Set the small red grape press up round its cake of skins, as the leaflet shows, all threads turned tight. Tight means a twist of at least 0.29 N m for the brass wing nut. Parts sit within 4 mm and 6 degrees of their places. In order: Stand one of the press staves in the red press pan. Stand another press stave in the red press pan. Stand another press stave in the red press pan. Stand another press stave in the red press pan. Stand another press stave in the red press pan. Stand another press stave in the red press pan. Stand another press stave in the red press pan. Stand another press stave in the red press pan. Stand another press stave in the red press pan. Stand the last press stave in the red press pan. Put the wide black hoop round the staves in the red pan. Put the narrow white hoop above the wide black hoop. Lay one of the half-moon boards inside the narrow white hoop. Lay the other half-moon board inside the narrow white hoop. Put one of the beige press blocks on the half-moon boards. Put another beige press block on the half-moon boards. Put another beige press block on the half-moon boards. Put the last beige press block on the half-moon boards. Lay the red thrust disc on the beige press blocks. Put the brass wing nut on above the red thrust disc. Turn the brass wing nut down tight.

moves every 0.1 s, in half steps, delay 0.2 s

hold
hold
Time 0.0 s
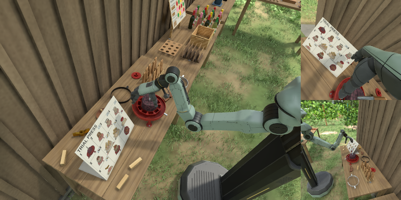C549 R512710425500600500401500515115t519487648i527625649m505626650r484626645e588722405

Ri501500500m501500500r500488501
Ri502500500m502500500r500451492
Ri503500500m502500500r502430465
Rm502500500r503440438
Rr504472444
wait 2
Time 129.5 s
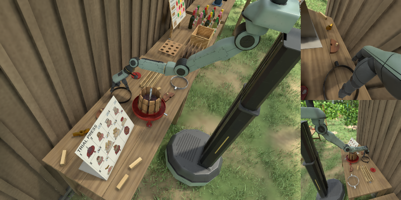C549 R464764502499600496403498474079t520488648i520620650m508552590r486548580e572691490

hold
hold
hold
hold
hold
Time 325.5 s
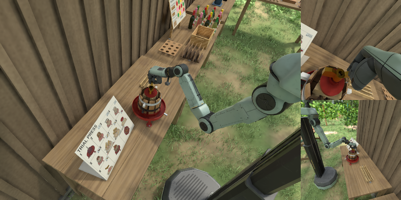C549 R525719481479597514421474555000t527553596i523561650m508552590r487549580e604710395

R527502418i500498499
R486502415i500497499
R452502429
R427502461i500497499
R415502495i500497499
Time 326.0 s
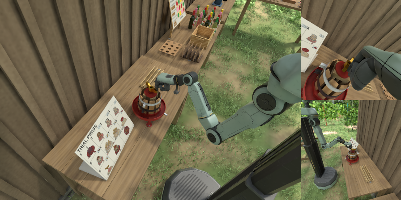C549 R532719463478596515421474556000t527553596i523560649m508552590r487549580e614715381

R423502533i500497499
R443502563i500499500
R482500580i500498499
R518500584i500498499
R554500565
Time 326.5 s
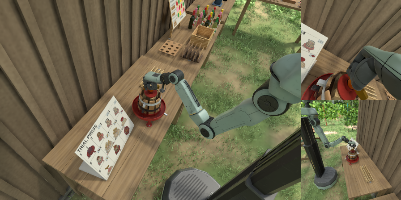C549 R514720468479597514421475555000t527553596i524554647m508552590r487549580e604712388

R580500538
R587500498
R578500463i500498499
R548502440
R515502431i501497499
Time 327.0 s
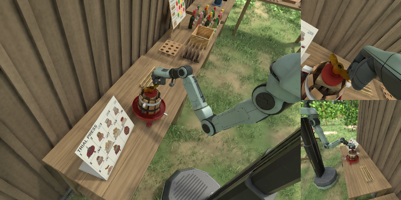C549 R531720478478597515421474555000t527553596i524553647m508552590r487549580e608711393

R493502439i500497499
R484502454i500497499
R480500470i500497499
R483500482
R489500490i500498499
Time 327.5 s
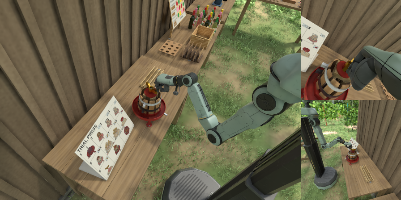C549 R533720463479597515421474555000t527553596i524551646m508552590r487549580e614715381

Ri500500499
hold
Ri499503501
Ri499502501
hold
